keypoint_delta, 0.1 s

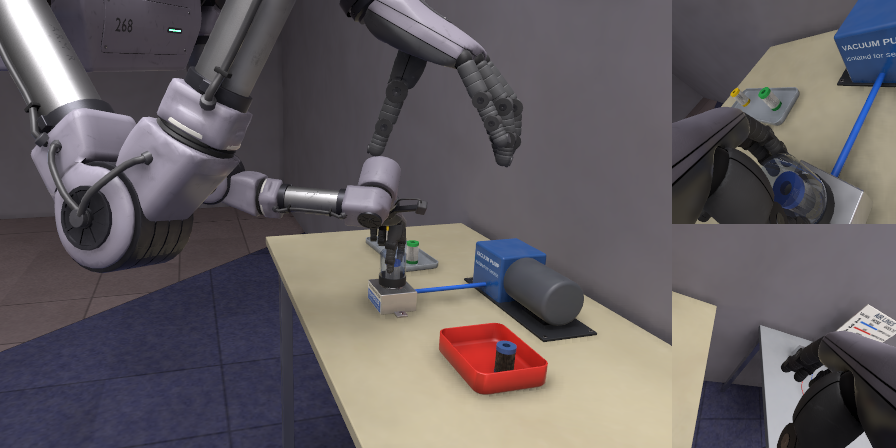R 97 75 516, 0 100 0, 97 0 -26, 96, tips 15 -12 123, 26 105 124, 5 106 125, -16 106 122, -40 102 103. L 125 404 1098, 0 100 0, -28 0 -96, 49, tips 15 -15 124, 23 -79 126, 5 -79 125, -12 -42 56, -28 -39 51. Base. Camera 1354, 0 28 96, 100 -1 0

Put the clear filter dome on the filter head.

R500500500 L500501501490500520510500479t501486498i499508499m500507499r500501501l500500500
